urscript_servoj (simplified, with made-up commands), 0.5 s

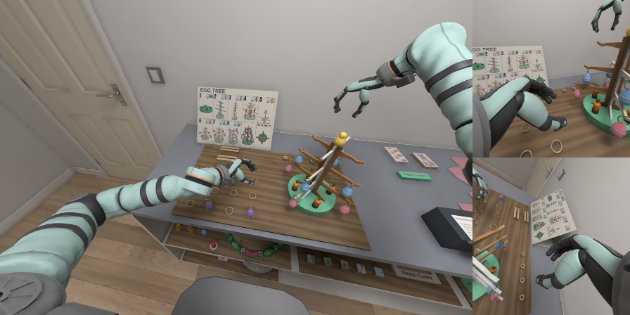R joints 85 48 -39 46 122 -104 -1, 638 -260 324, -6 -1 -100, 65 76 -5, 40, tips 12 13 104, 20 66 105, 5 65 105. L joints 42 47 -51 124 34 -59 116, 458 23 160, 14 -72 -68, -99 -4 -16, 39, tips 13 -13 104, 20 -66 106, 5 -65 106. Torso joints 301. Base. Head 10 41. Camera 114 14 583, 70 13 -70, 17 -99 -1
right: servoj([1.4817, 0.8293, -0.6778, 0.8031, 2.1278, -1.8166, -0.0206])
right: rq_move(129)
right: set_thumb([0.012, 0.013, 0.104])
right: set_index([0.020, 0.066, 0.105])
right: set_middle([0.005, 0.065, 0.105])
left: servoj([0.7294, 0.8129, -0.8853, 2.1725, 0.5918, -1.0358, 2.0248])
left: rq_move(130)
left: set_thumb([0.013, -0.013, 0.104])
left: set_index([0.020, -0.066, 0.106])
left: set_middle([0.005, -0.065, 0.106])
set_torso([0.301])
set_base([0.000, 0.000, 0.0000])
set_head([0.1667, 0.7091])

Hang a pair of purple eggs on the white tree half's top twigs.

right: servoj([1.4129, 0.9126, -0.7831, 1.3529, 2.0473, -1.6160, 0.5118])
right: set_thumb([0.013, 0.014, 0.104])
right: set_middle([0.005, 0.066, 0.105])
left: servoj([0.5015, 1.1098, -0.7233, 2.2354, 0.5711, -0.8639, 2.1049])
left: rq_move(129)
left: set_thumb([0.013, -0.014, 0.104])
set_base([0.000, 0.000, 0.0001])
